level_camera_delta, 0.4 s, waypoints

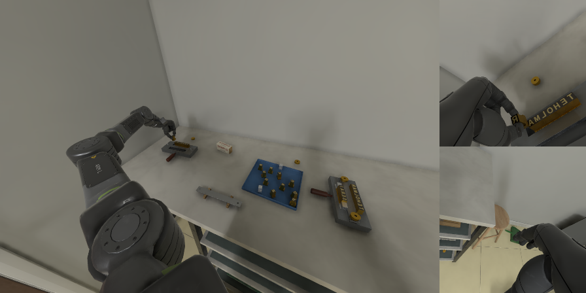R 458 262 -246, 0 100 0, 82 0 57, 96, tips 15 -12 123, 21 106 124, 4 106 125, -13 107 122, -28 104 102. L -303 419 737, 5 99 13, -40 14 -91, 2, tips 15 -34 124, 16 -58 125, 7 -45 63, -10 -43 56, -22 -41 51. Base. Head 56 32. Camera 504, -4 57 82, 100 6 0

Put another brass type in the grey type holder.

R500500499500500500500 L492502503500498500498t502488496i502512496m500501500r500501500l501500501 B500500500
